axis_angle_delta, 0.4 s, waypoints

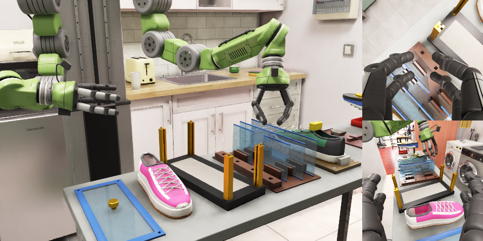R 433 -92 274, 25 95 -16, 97 -26 0, 126, tips 18 -74 147, 18 74 147, -18 74 147, -18 -74 147. L 609 314 194, 29 -23 -93, -67 -74 -2, 27, tips 19 22 147, 18 -21 147, -18 -21 147, -18 21 146. Base. Camera 1271 -348 448, -84 47 -27, 49 87 -2

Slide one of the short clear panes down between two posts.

right position: 0.0 0.0 0.0; thumb: 0.0 0.0 0.0; index: 0.0 0.0 0.0; middle: 0.0 0.0 0.0; ring: 0.0 0.0 0.0
left position: -1.3 2.2 -2.2; rotation: -0.07 -0.14 0.99 25.9; gripper: 2.8; thumb: 0.0 0.1 0.0; index: 0.0 -0.1 0.0; middle: 0.0 0.0 0.0; ring: 0.0 0.0 0.0
base: 0.0 0.0 0.0
